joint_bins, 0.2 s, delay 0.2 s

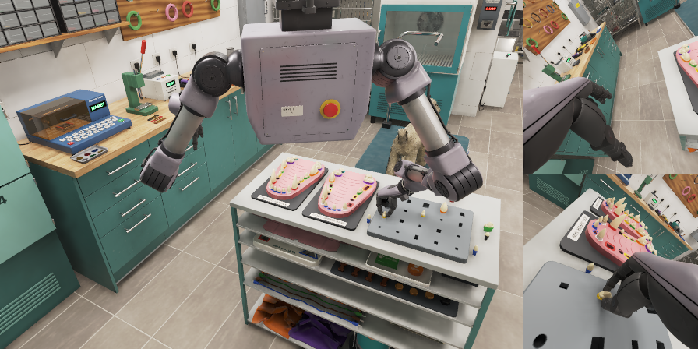R joints -31 29 101 58 -43 -56, 250 -350 38, -1 -1 -100, 73 68 -1, 2, tips 15 32 124, 21 55 126, 5 44 73, -11 40 65, -27 38 59. L joints -6 35 124 25 -76 19, 445 380 298, 0 0 -100, -100 0 0, 96, tips 15 12 123, 26 -105 124, 5 -106 125, -16 -106 122, -40 -102 103. Torso joints 702. Base. Camera -872 98 922, 85 2 -52, -1 -100 -5

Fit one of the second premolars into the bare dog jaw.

121 136 144 122 127 145 1 128 128 128 128 128 128 128 128 126 128 128 127 128 128 127 128 128 128 128 128 128 255 128 128 128 128 128 128 128 128 128 128 128 128 128 128 128 128 128 128 128
